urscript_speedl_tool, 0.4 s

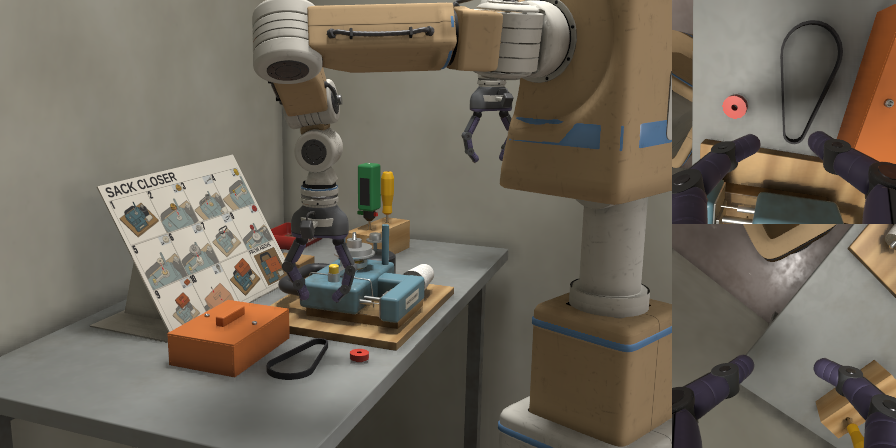R 329 265 1780, 0 100 0, -98 0 -22, 47, tips 0 -32 146, 0 32 147. L -27 417 1294, 0 100 0, -98 0 20, 37, tips 0 27 146, 0 -27 146. Base. Camera 512, 0 23 97, 100 0 0

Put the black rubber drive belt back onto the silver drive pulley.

speedl(in_tool([-0.001, 0.000, 0.000, 0.00, 0.00, 0.00]), a=5) # right
rq_move(159) # right
set_thumb([0.000, 0.000, 0.000]) # right
set_index([0.000, 0.000, 0.000]) # right
speedl(in_tool([0.015, 0.001, 0.126, 0.01, 0.01, 0.02]), a=5) # left
rq_move(180) # left
set_thumb([0.000, 0.000, 0.000]) # left
set_index([0.000, 0.000, 0.000]) # left
set_base([0.000, 0.000, 0.000])
